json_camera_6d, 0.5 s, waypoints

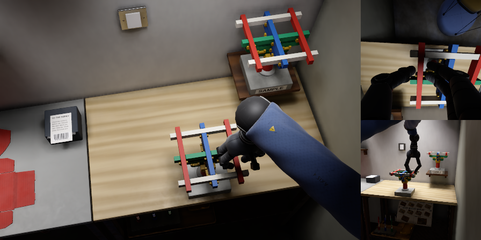R 173 119 1198, -5 44 90, -99 12 -11, 24, tips 0 -24 177, 15 23 178, -15 23 178. Base. Camera 1343, -1 -47 -88
{"arm": {"position": [0.173, 0.119, 1.198], "rotation": [0.156, 0.891, -0.425, -0.986, 0.118, -0.115], "gripper": 0.024, "thumb": [0.000, -0.024, 0.177], "index": [0.015, 0.023, 0.178], "middle": [-0.015, 0.023, 0.178]}, "base": [0.000, 0.000, 0.000]}

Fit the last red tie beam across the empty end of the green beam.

{"arm": {"position": [0.160, 0.116, 1.179], "rotation": [0.157, 0.888, -0.432, -0.987, 0.123, -0.106], "gripper": 0.041, "thumb": [0.000, -0.036, 0.177], "index": [0.015, 0.035, 0.178], "middle": [-0.015, 0.035, 0.178]}, "base": [0.000, 0.000, 0.000]}
